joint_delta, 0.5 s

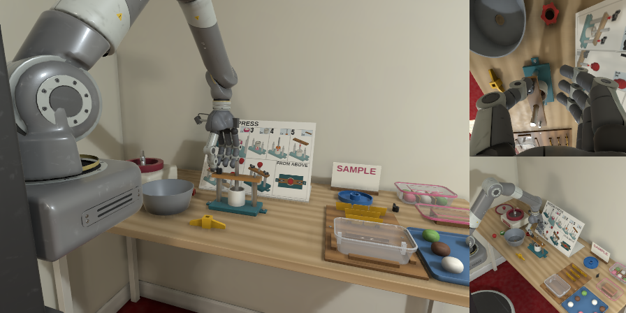R joints 16 32 12 102 -23 56 -4, 600 -61 140, -1 1 -100, 98 -19 -1, 49, tips 0 -41 177, 30 30 178, 0 31 178, -30 30 178. Torso joints 780. Base. Camera -242 -390 355, 93 31 -21, 32 -95 1

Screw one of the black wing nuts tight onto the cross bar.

R500504498494501504499478t500528493i500499500m500501500r500500500 B500500499
